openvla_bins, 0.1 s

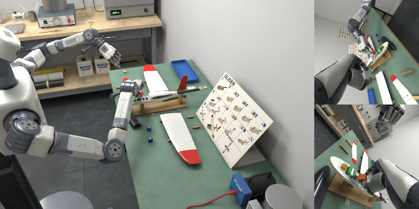R -101 -56 1473, 36 50 79, -19 -79 58, 7, tips 16 31 124, 16 61 125, 7 45 62, -10 42 56, -22 42 51. L -230 -234 1528, 55 51 67, -45 -49 74, 13, tips 15 -28 124, 15 -67 125, 6 -44 74, -10 -40 66, -21 -39 60. Base. Camera 1000, -1 -78 -62

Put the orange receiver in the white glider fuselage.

128 127 129 128 128 128 0 128 128 128 128 128 128 128 128 128 128 128 128 128 128 128 128 128 128 128 128 128 34 128 128 128 128 128 128 128 128 128 128 128 128 128 128 128 128 128 128
